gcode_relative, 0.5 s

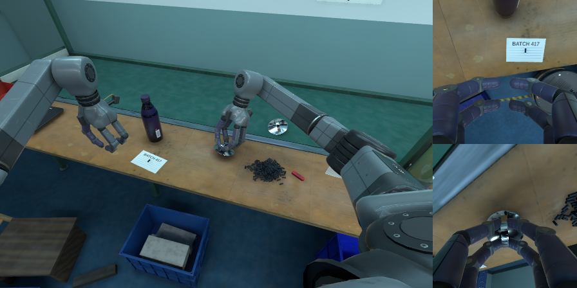R 657 -365 34, -11 37 -92, -97 -23 2, 5, tips 22 -13 175, 22 11 175, -22 11 174, -22 -10 174. L 765 38 127, 0 0 -100, -83 -55 0, 15, tips 22 17 156, 22 -17 156, -22 -17 156, -22 17 156. Camera 122 -39 641, 64 -34 -69, -47 -88 0

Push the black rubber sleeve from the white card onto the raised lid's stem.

T1 G91 G1 X0.3 Y-5.7 Z52.8 A0.7 B-0.5 C0.7 S0.0
T2 G91 G1 X-3.9 Y-12.2 Z-11.9 A0.0 B0.0 C0.0 S14.6
